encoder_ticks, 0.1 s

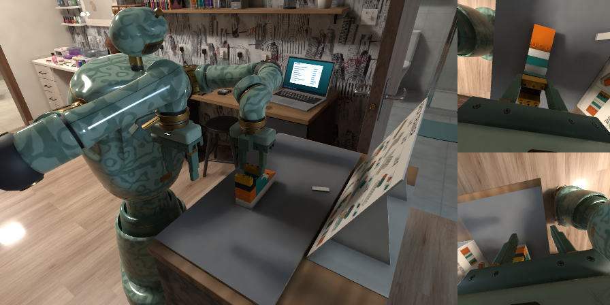R joints 121 42 -81 116 -115 127 120, 437 -161 180, 0 0 -100, -100 -5 0, 66. L joints 113 13 -87 87 138 -118 27, 520 20 115, -1 1 -100, 100 5 -1, 47. Torso joints 208. Base. Camera 856 -522 544, -52 68 -51, 81 59 -5
3421,2523,1121,3371,735,3497,3408,66,3334,2199,1054,3037,3619,706,2353,47,208,0,0,2048

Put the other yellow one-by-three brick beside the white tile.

3421,2523,1121,3371,735,3497,3407,66,3331,2196,1054,3028,3618,706,2347,37,208,0,0,2048
